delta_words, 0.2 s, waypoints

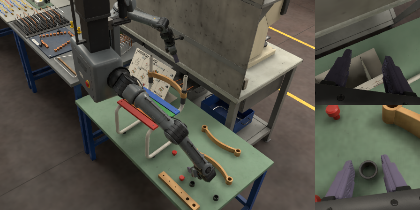R 266 1571 1224, -25 67 70, 94 0 34, 48. L 172 1269 1950, 37 93 4, 14 -1 -99, 55. Base. Camera 1593, 2 66 75, 100 -3 0

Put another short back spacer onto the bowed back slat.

R right 0 tipaway 0 close 40 L right 0 B500500500
